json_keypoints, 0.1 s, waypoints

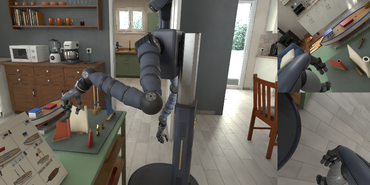R 88 -339 417, -56 -15 -81, 83 -6 -56, 31, tips 15 24 124, 21 70 125, 4 70 125, -12 70 122, -28 73 110. L 378 445 937, 5 -3 -100, -97 -24 -4, 24, tips 15 -27 124, 23 -66 125, 7 -66 125, -10 -40 66, -22 -39 60. Base. Camera -253 1135 1286, 36 -89 -27, -93 -38 1
{"right": {"points": [155.7, -320.0, 514.6, 67.5, -337.1, 431.2, 109.5, -340.0, 402.8], "thumb": [15.1, 24.0, 124.0], "index": [20.9, 69.6, 125.1], "middle": [4.1, 69.9, 124.8], "ring": [-12.4, 70.4, 121.7], "little": [-27.7, 72.7, 109.6]}, "left": {"points": [372.6, 448.4, 1056.6, 356.6, 439.6, 936.0, 399.5, 450.4, 937.6], "thumb": [15.1, -27.0, 124.3], "index": [23.3, -66.3, 125.0], "middle": [6.6, -66.4, 125.1], "ring": [-10.0, -40.4, 65.9], "little": [-21.7, -39.3, 59.7]}, "base": [0.0, 0.0, 0.000]}

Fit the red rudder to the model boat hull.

{"right": {"points": [154.7, -320.4, 515.4, 67.6, -337.2, 430.7, 109.7, -340.0, 403.0], "thumb": [15.2, 23.7, 124.0], "index": [20.9, 69.7, 125.1], "middle": [4.1, 70.0, 124.9], "ring": [-12.5, 71.2, 121.7], "little": [-27.5, 72.7, 109.6]}, "left": {"points": [310.4, 442.8, 1012.6, 294.1, 434.1, 892.0, 336.6, 444.7, 893.5], "thumb": [15.2, -26.7, 124.4], "index": [23.4, -66.4, 125.0], "middle": [6.6, -66.5, 125.2], "ring": [-10.0, -40.2, 65.4], "little": [-21.5, -39.3, 59.7]}, "base": [0.2, 0.0, -0.001]}
